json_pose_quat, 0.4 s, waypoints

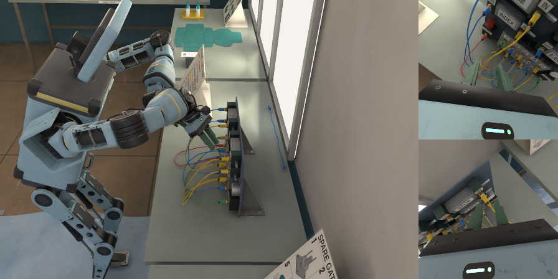R 580 -162 324, 59 -27 -76, -43 -90 -1, 26. L 467 69 248, 58 29 -76, 44 -90 0, 37. Base. Camera 542 -1312 1218, 1 80 -61, 100 -1 1
{"right": {"position": [0.580, -0.162, 0.324], "rotation": [0.072, 0.916, -0.207, 0.336], "gripper": 0.026}, "left": {"position": [0.467, 0.069, 0.248], "rotation": [0.078, -0.914, -0.213, -0.336], "gripper": 0.037}, "base": [0.000, 0.000, 0.000]}

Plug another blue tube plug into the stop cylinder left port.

{"right": {"position": [0.582, -0.155, 0.343], "rotation": [0.154, 0.838, -0.426, 0.305]}, "left": {"position": [0.453, 0.140, 0.248], "rotation": [0.141, -0.856, -0.385, -0.314]}}
